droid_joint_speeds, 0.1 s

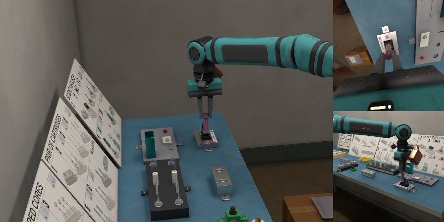R joints 38 19 79 0 82 40, 687 -482 110, 0 0 -100, 98 22 0, 20. Camera 541 1270 818, 15 -92 -37, -99 -13 -6

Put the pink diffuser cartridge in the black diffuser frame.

[0.00, 0.02, 0.01, 0.00, -0.01, -0.08, 0.85]
